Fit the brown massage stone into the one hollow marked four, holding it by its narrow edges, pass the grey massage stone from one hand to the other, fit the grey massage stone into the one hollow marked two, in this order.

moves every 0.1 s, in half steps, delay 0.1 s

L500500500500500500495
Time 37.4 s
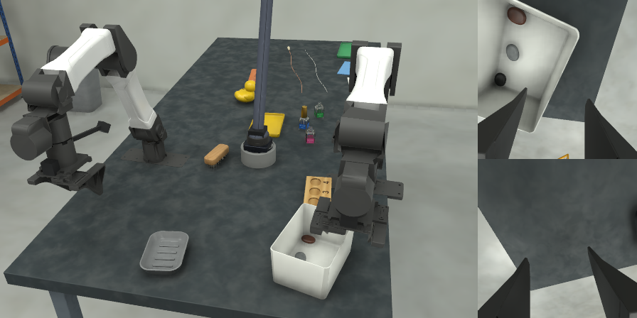C531 R408652471502600500595498470075 L547653429498600501596502472075

L491476504495502505500
L474438512487506515473
L446424533490514527500
L414426561498522535469
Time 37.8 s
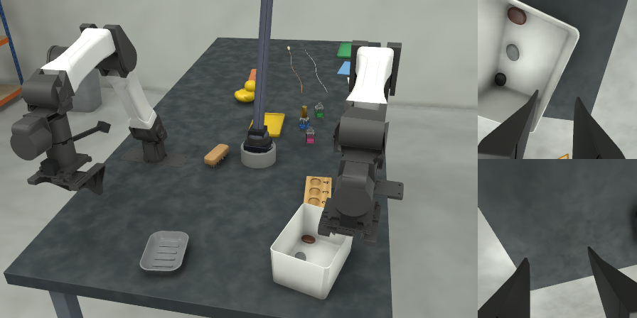C531 R408652471502600500595498470075 L546652429496600500596504471043

L388442585509532539500
L377470600523536538479
L391502599533534529500
L418530589541528517500
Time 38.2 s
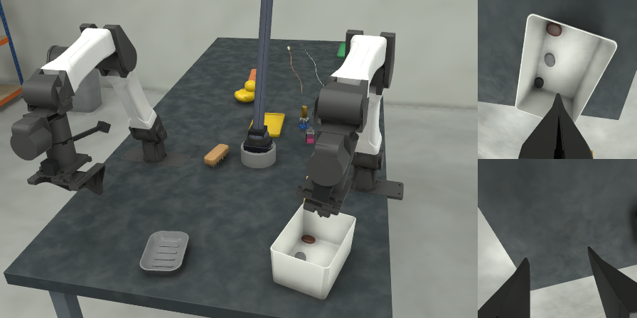C531 R408652471502600500595498470075 L531645439481598504588519457000

L447546572540520505500
L472554549536512496500
L489550533
L499534523
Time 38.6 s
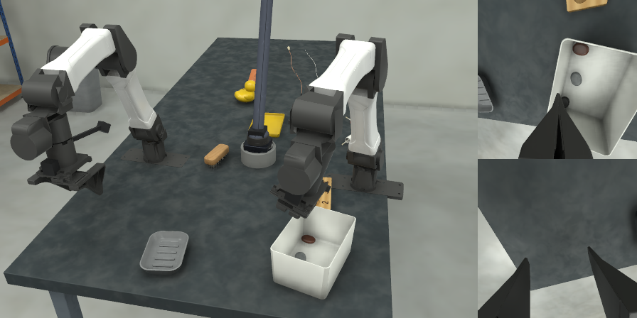C531 R408652471502600500595498470075 L524651445480596518585526454000

L500518518514504497500
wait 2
L497514503497498507500
L494518491487494513500
L497534495481492517500
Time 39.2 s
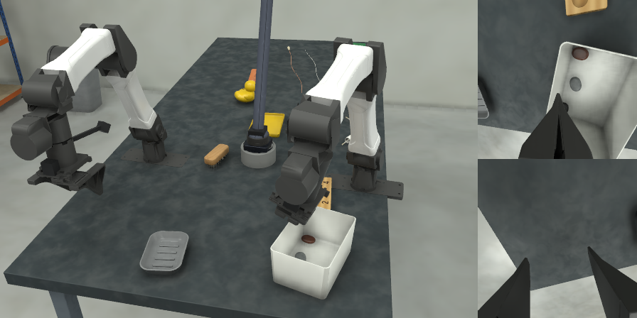C531 R408652471502600500595498470075 L525652446481596520585526455000

L497540497475492518500
L498542500474492520500
L500548502475492518500
L504556507479492517500
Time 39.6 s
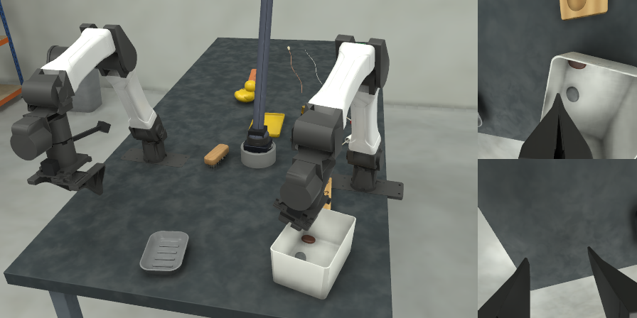C531 R408652471502600500595498470075 L527660449478596514585527455000

L507558513
L510548516487492513500
L508532517490492510500
L501514506492494510500
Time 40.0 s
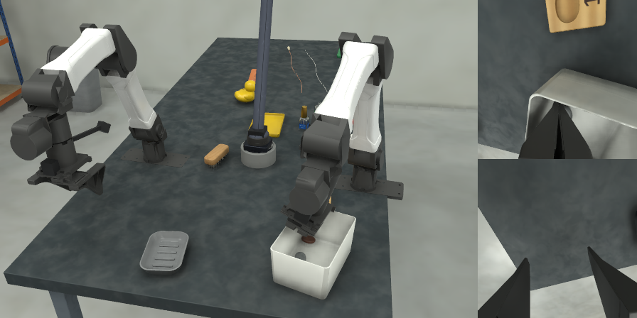C531 R408652471502600500595498470075 L530669454476596511585527455000

hold
hold
hold
L493494496
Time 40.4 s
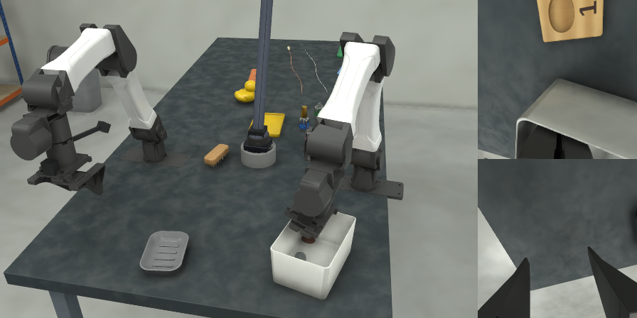C531 R408652471502600500595498470075 L531671455475596509585527455000

hold
L494498499
L490516502499496504500
L485536506499496502500
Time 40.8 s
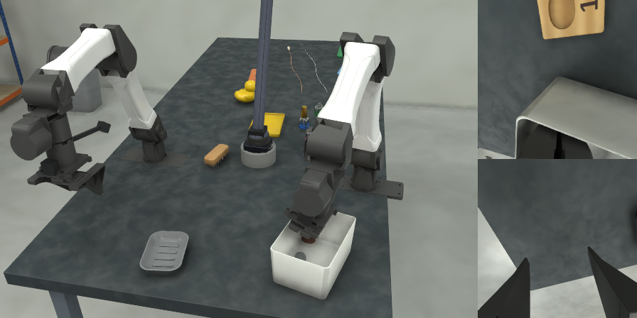C531 R408652471502600500595498470075 L530672455474596509585527455000

L485542507500496500500
L490542509502498500500
hold
L496524507504498499510
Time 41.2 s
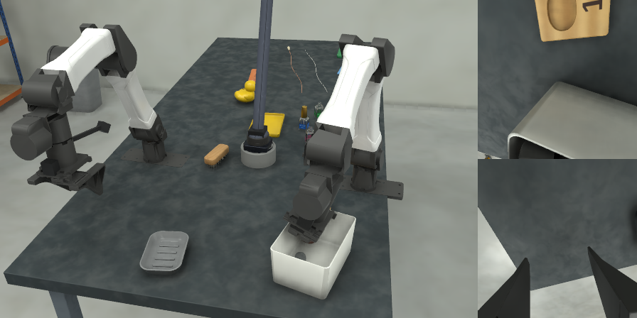C531 R408652471502600500595498470075 L530675455474596509585527455000

L508508506502500501509
L520498506502504501517
L529496501500504500500
L529496501500506500517
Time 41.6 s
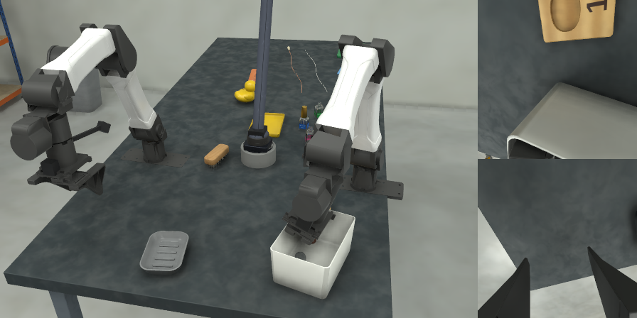C531 R408652471502600500595498470075 L530674455473596509585528455017

L529498500500504500500
L529500500500504498509
L529500500498504499500
L531500499498504499508
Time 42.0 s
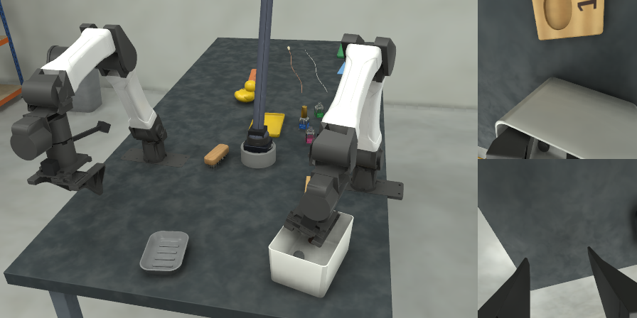C531 R408652471502600500595498470075 L532674454471595508584529455041

L533498501
L533498501
L528482498
L523468495498502492500
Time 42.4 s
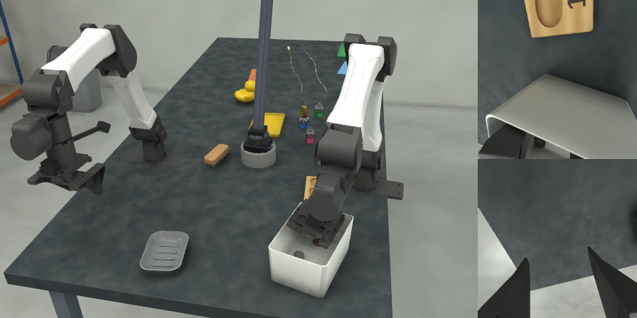C531 R408652471502600500595498470075 L534673453471595508584529455042

L524472497504502481500
L523480495509500469500
L523490493512502462500
L524504499519502457500
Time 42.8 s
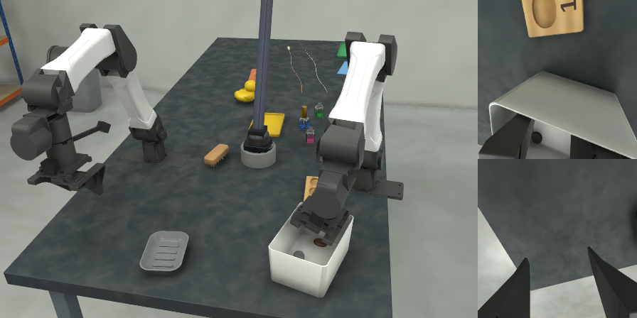C531 R408652471502600500595498470075 L536670452478597509586524455042

L525510509523502456500
L523504511523502456500
L522496507521502458500
L520494506521502458500
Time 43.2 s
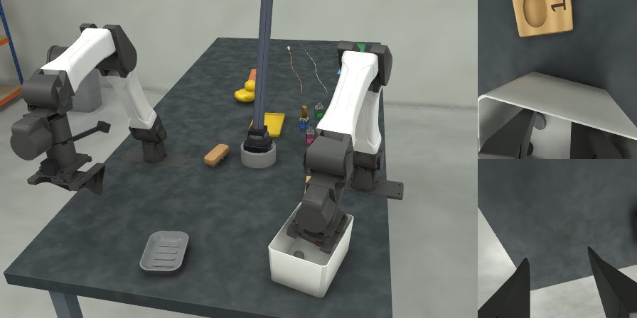C531 R408652471502600500595498470075 L538672452496598520588513454042

L520494506521502458500
L520494508521502458500
L518494508520502461500
L516496507518502463500
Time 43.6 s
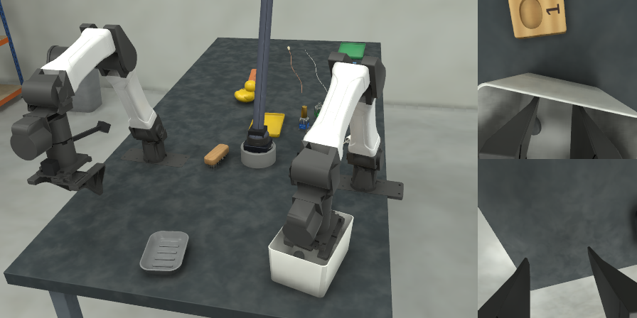C531 R408652471502600500595498470075 L539672451509596527589504454042

L511498502515502468500
L506502499
hold
hold
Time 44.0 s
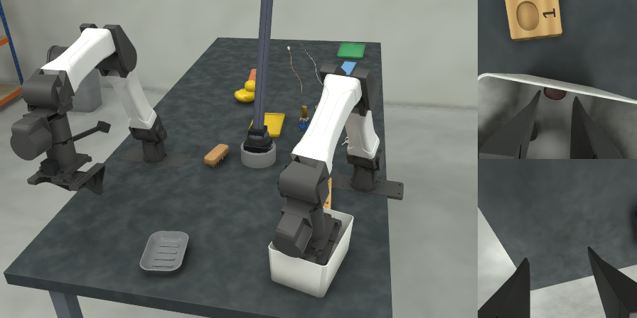C531 R408652471502600500595498470075 L539672451518593531588498453042

hold
hold
hold
hold
L498520500501504494500
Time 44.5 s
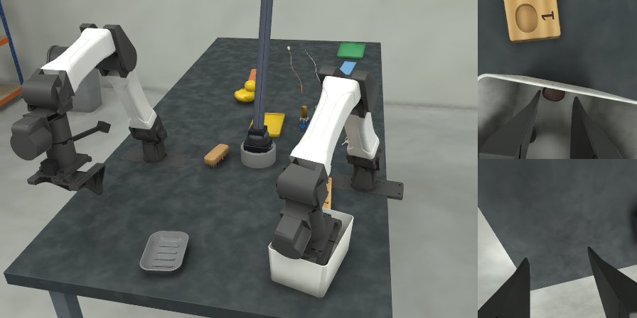C531 R408652471502600500595498470075 L539672451520593532588498453042

L495538503499504494500
L495546503
L497550503
L501544504501502494500
hold
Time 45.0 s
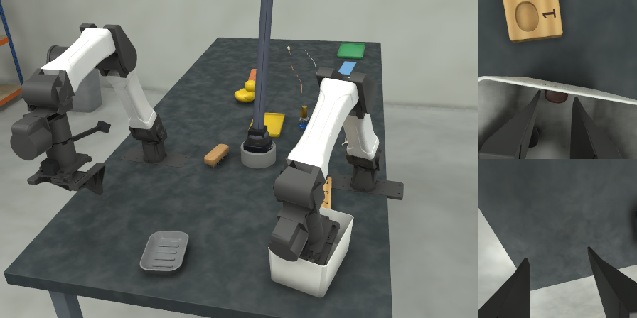C531 R408652471502600500595498470075 L539675452520592532588497452042

L502526501
hold
hold
L503518503503500495500
L500516502505500497500
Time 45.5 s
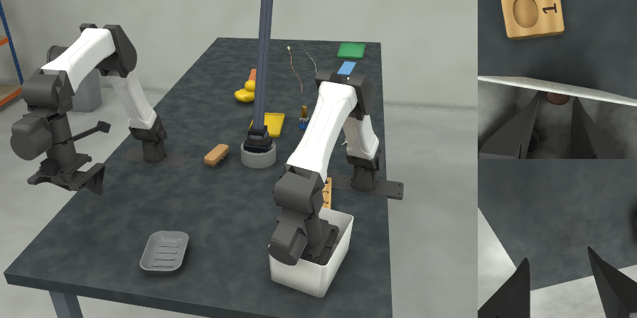C531 R408652471502600500595498470075 L538676452520593532588497452042

hold
L500514500
hold
hold
L503508505507500496500
L507506511509500494500
L507504511
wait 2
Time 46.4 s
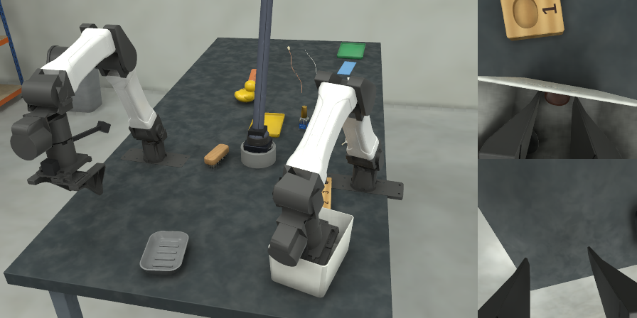C531 R408652471502600500595498470075 L539677452521592533588498452042

hold
hold
L503508505505500497500
L500512502503500497500
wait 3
L500512500503500497482
hold
hold
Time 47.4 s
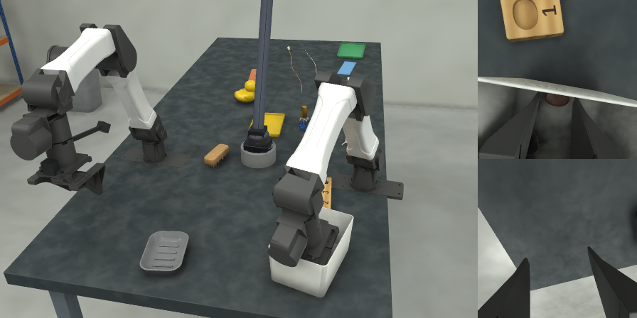C531 R408652471502600500595498470075 L539677452521592533588497452030

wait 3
L506474492500502498490
L511436485494502501500
L513408485485502506500
L511388485474502510500
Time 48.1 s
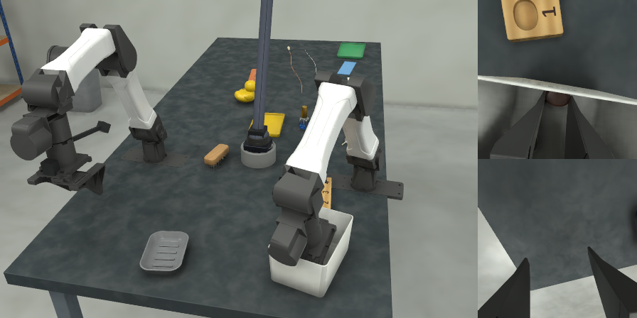C531 R408652471502600500595498470075 L539674451521592533588497452030

L505380485463502517500
L494382485454504521500
L487388497454512523500
L479398517457522520500
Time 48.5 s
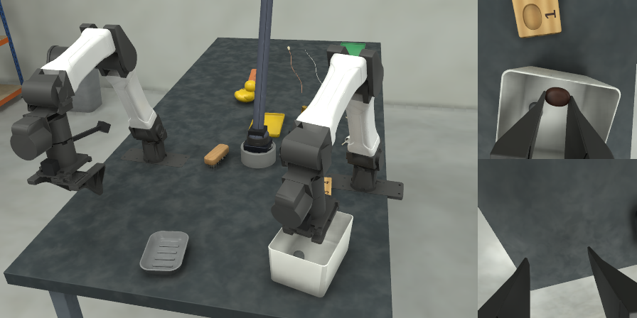C531 R408652471502600500595498470075 L538658449510598514588498452030

L475426553474534510500
L473458586492546500500
L475486606504554489500
L483504615510556483500
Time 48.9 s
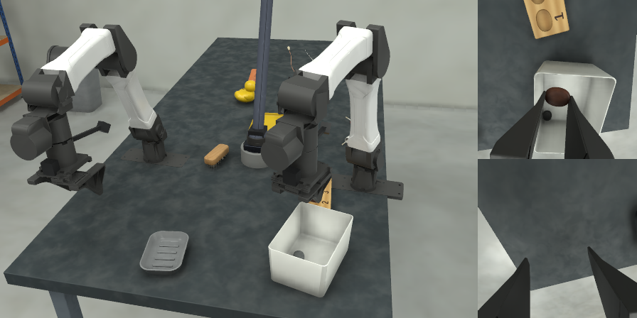C531 R408652471502600500595498470075 L531649458505600503578498438030

L492506615510556481500
L499500609507556484500
L507494603503556485500
L514494597503554485500
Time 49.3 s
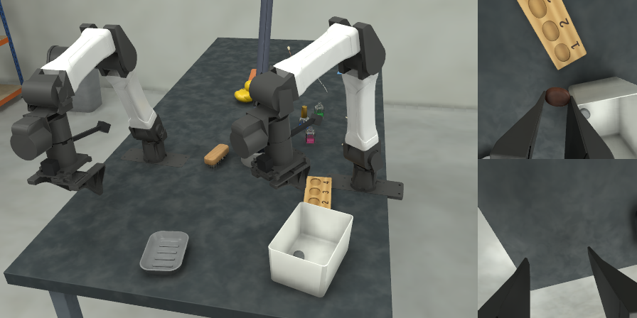C531 R408652471502600500595498470075 L527651475513599506558497419030

L522496594503554485500
L525500591502554483500
L530500585500556484500
L535500582500556484500
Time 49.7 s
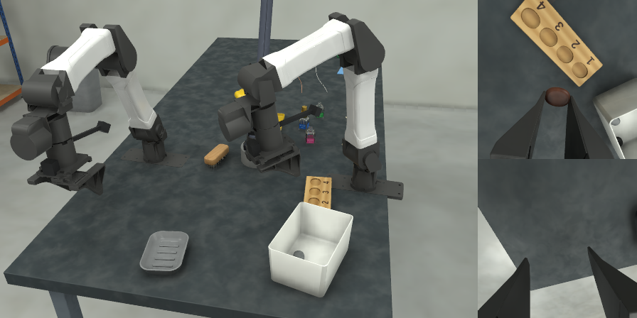C531 R408652471502600500595498470075 L527652489519598504535497406030

L544500576499556486500
L551500568499554486500
L555502561499554486500
L552508556497554486500
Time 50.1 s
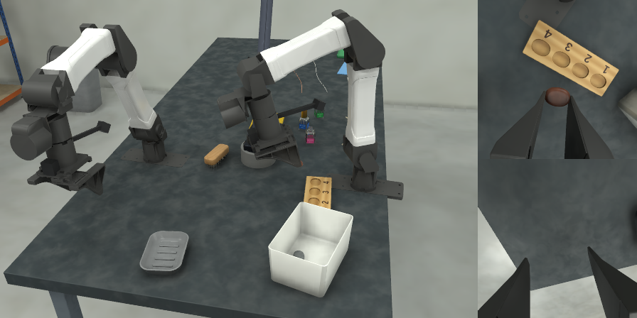C531 R408652471502600500595498470075 L532653501525597499509496400030

L540530550497552486500
L528554543497548486500
L516576533501534487500
L505594521506520488500
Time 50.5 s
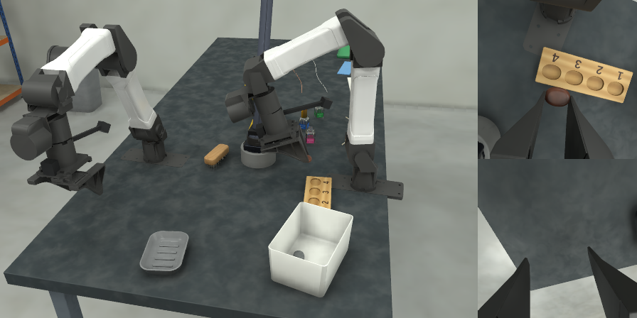C531 R408652471502600500595498470075 L538658510532595493485497401030

L505598511506510490500
L511590504504506493500
L515566503505504497500
L515542503503504497500
